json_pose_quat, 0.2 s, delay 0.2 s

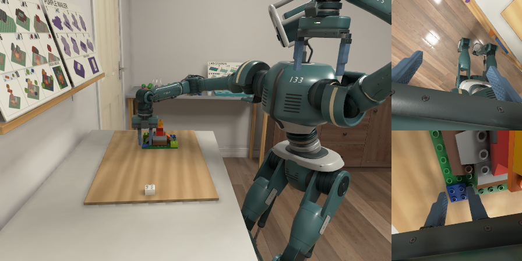R 440 -467 839, 1 -1 -100, -87 48 -1, 33. L 325 273 1236, 0 0 -100, 0 -100 0, 110. Base. Camera 1038 750 1310, -56 -78 -29, -82 58 3
{"right": {"position": [0.440, -0.467, 0.839], "rotation": [0.001, -0.508, 0.862, -0.007], "gripper": 0.033}, "left": {"position": [0.325, 0.273, 1.236], "rotation": [0.000, 1.000, 0.000, 0.000], "gripper": 0.110}, "base": [0.000, 0.000, 0.000]}

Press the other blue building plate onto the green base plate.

{"right": {"position": [0.437, -0.465, 0.891], "rotation": [0.002, -0.507, 0.862, -0.008]}}
